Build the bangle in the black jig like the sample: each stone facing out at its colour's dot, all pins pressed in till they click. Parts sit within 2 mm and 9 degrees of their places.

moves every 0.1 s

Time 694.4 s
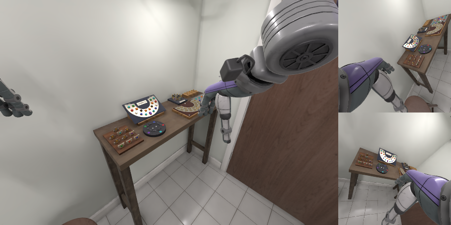C530 R527548321500600500475500597096t515488623i521606624m504606625r487607622e600485263 L426533297500600500525500403096t515512623i521394624m504394625r487393622e380518229 E486530

hold
Lm500502500
Li498500500m500519499r500511501
Li496500500m500544485r500542494
Li495500500m501555462r502564467
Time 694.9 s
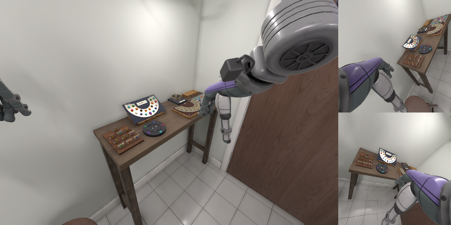C530 R527548321500600500475500597096t515488623i521606624m504606625r487607622e600485263 L426533297500600500525500403086t515512623i518395624m504427618r487422620e380518229 E486530

Lm502542456r503552448
Li498500500m502519468r503524455
Lm501504487r501503475
Lm501501494r500500492
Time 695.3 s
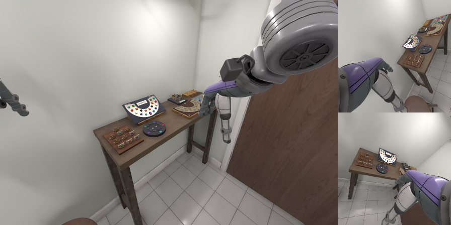C530 R527548321500600500475500597096t515488623i521606624m504606625r487607622e600485263 L426533297500600500525500403072t515512623i516395624m506456579r490460568e380518229 E486530

Lm500500495r500500496
Rm500498500
Ri498500500m500481499r500489501 Lm500500498
Ri496500500m500456485r500458494
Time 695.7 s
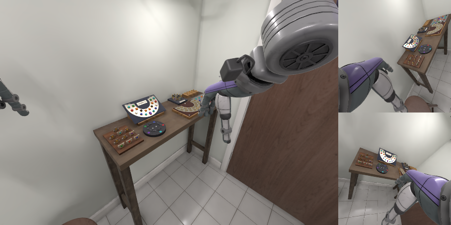C530 R527548321500600500475500597096t515488623i520606624m504595625r487600622e600485263 L426533297500600500525500403072t515512623i516394624m506456574r490460566e380518229 E486530

Ri495500500m502444462r502436467
Rm502458456r503448447
Ri498500500m502482468r502477457
Rm501496486r501496478
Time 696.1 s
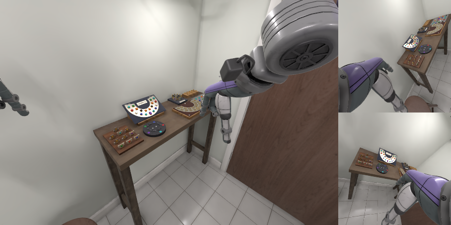C530 R527548321500600500475500597071t515488623i516604624m506544580r490540573e600485263 L426533297500600500525500403072t515512623i516394624m506456574r490460566e380518229 E486530

Rm500499494r500499493
Rm500500496r500500495
R500497500m500500497r500501496 L500497500
R500490500e499490497 L500490499e501502509
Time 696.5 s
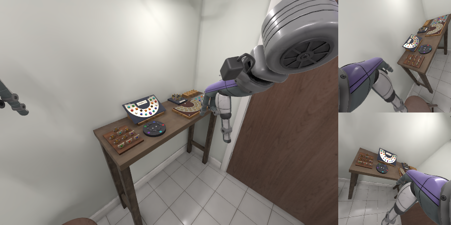C530 R527547321500600500475500597072t515488623i516605624m506544575r490540566e600485263 L426532297500600500525500403072t515512623i516394624m506456574r490460566e380517229 E486530

R500482500e498480495 L500482499e502501514
R500474500501500500500e498474494 L500475500501500500500e503496516
R500474499e499475495 L500474500e504491513
R500475499e498475496 L501475499e504488510
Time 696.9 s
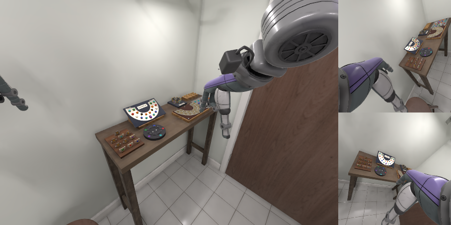C530 R527545323500600501475499597072t515488623i516605624m506544575r490540566e599485263 L426530298500600501525501403072t515512623i516394624m506456574r490460566e381525236 E486530

R500476500e498475496 L500476500e504486508
R500478500e498476497 L500478500e504486507
R500479500e498476497 L500479500e504487506
R500481500e498476498 L500481500e504489506
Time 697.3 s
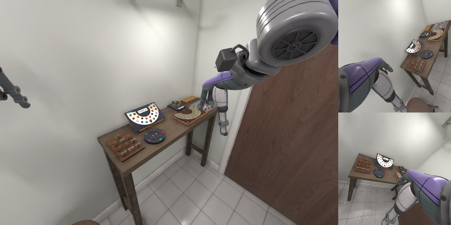C530 R526545325500600501475499597072t515488623i516605624m506544575r490540566e597484264 L425530300500600501525501403072t515512623i516394624m506456574r490460566e382528241 E486530

R500485501e497476500 L500486501e504491505
R500495501499500500500e497483502 L500495502499500500500e504498505
Le503501504
hold
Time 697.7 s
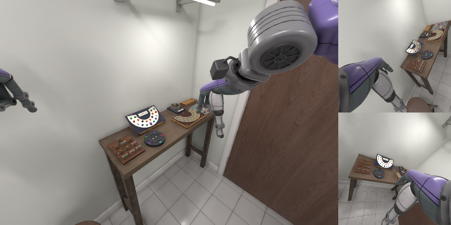C530 R526549327500600500475500597072t515488623i516605624m506544575r490540566e596482266 L425534303500600500525500403072t515512623i516394624m506456574r490460566e383533245 E486530

hold
hold
R500499500
B502498502
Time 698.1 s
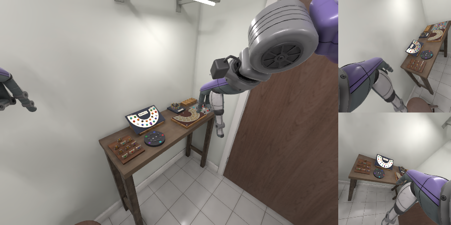C530 R526548327500600500475500597072t515488623i516605624m506544575r490540566e596483266 L425533303500600500525500403072t515512623i516394624m506456574r490460566e383532245 E486530

B505495505
B510490510
B515485514
B521481519
